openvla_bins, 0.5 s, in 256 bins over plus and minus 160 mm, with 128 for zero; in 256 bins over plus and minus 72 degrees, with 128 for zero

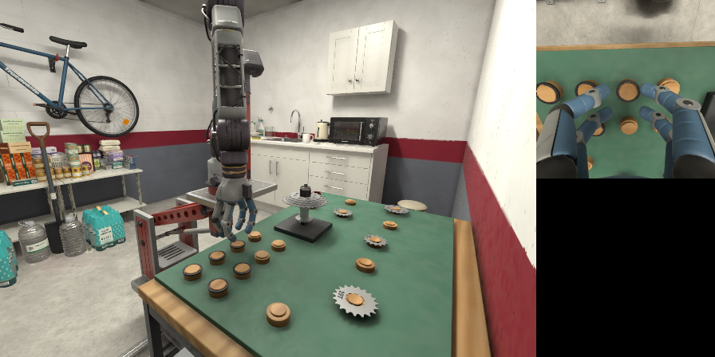R -86 138 639, -1 97 24, 61 -19 77, 39, tips 18 -28 146, 18 27 146, -18 27 146, -18 -27 146. Camera 359, 1 -97 -24

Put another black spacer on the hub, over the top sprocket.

130 139 132 128 128 128 80 128 128 128 128 128 128 128 128 128 128 128 128
